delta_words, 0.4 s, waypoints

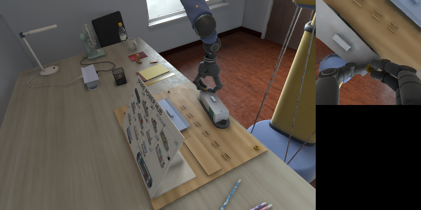R 185 627 813, -4 100 3, -81 -5 58, 8, tips 0 -17 159, 15 12 159, -15 16 160. Camera 707, -9 65 76, 99 13 0

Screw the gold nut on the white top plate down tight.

R left 1 down 1 near 1 cw 46 close 8t500504498i500497499m500495498
